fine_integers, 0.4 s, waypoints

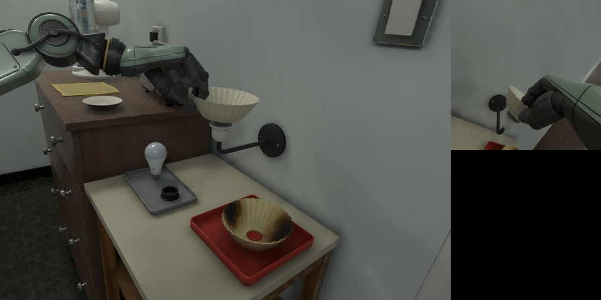R 687 66 275, 62 -10 -78, 78 -5 63, 0, tips 19 47 149, 31 66 150, 7 63 149, -13 52 68. Camera 474 -481 421, 44 80 -40, 89 -44 9
68667,6645,27504,18744,17261,5557,0,1932,4691,14852,3059,6604,14952,704,6307,14930,-1334,5182,6751

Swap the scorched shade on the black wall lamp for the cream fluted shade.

68548,6660,26175,18719,17236,5597,0,1954,6401,14248,2900,5774,14621,708,5149,14292,-1333,5191,6753
